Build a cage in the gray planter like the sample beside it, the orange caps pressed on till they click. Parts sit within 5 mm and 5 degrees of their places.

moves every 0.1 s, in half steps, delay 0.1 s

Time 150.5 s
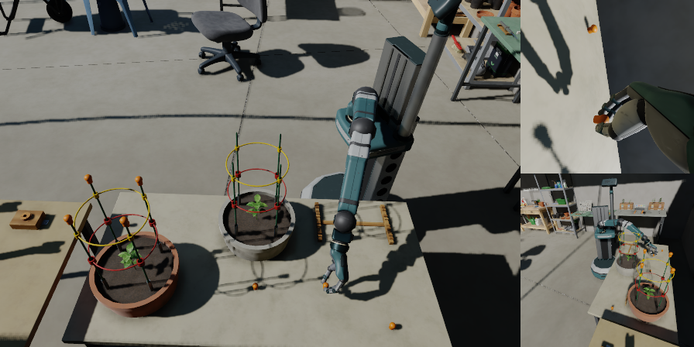C546 R562800409450585483533500406012t515532625i524559626m506560625e598718522

R494460506500502500500
R489420513
R481390521500504500500
R475392527500506498500
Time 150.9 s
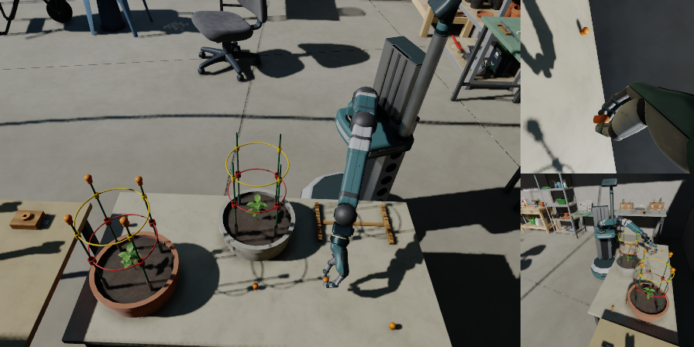C546 R561790411450585483532500405012t515532625i524559626m506560625e598712523

R468392534500508498500
R466394538500508498500
R462394542502508500500
R460396542502508500500
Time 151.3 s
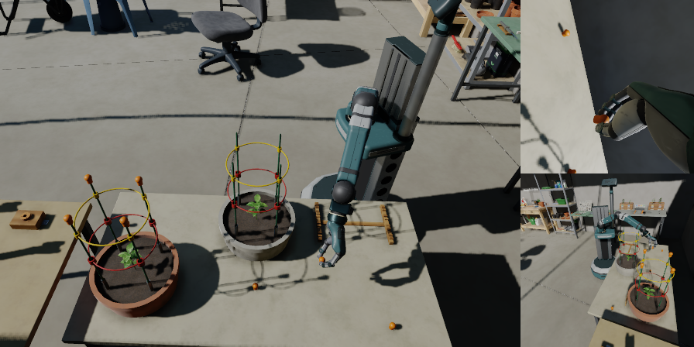C546 R555768417450585485527499404012t515532625i524559626m506560625e597696531

R458398544500508498500
R456400544500510498500
R454400547502510498500
R455402549502510498500
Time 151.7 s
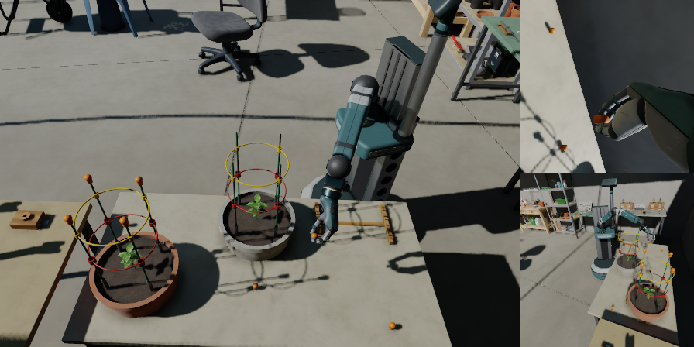C546 R547747427450586488521499402012t515532625i524559626m506560625e597684539

R455402549500510498500
R455402549500510500500
R453402549500510500500
R453404551500512498500
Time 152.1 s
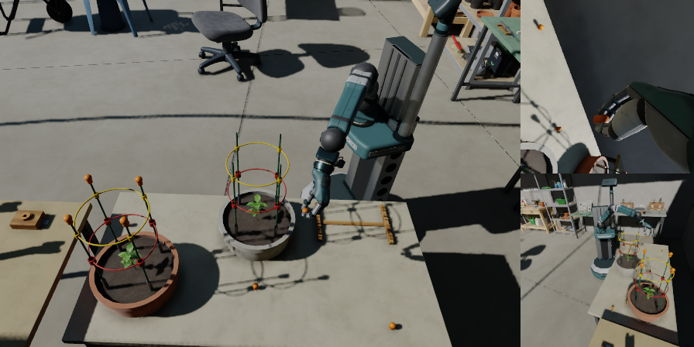C546 R538727436449586492514499401012t515532625i524559626m506560625e596676548

R453402551500512498500
R453404553502512498500
R451406553502512498500
R449410553500512500500
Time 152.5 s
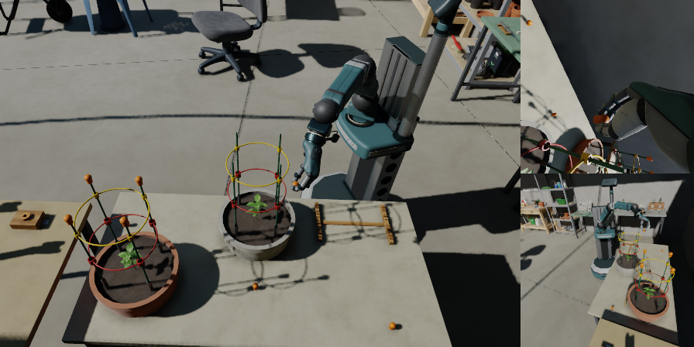C546 R529708447450587496506499400012t515532625i524559626m506560625e594672553

R454430547500510500500
R462454540500508500500
R473476527500506500500
R483484519500504500500
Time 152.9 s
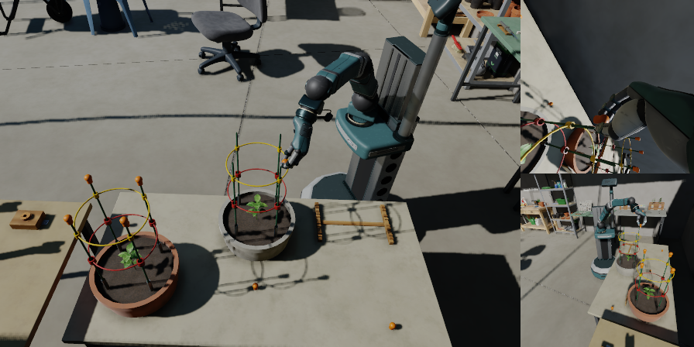C546 R521695456450587499499499400012t515532625i524559626m506560625e592671556

R491490511
hold
hold
hold
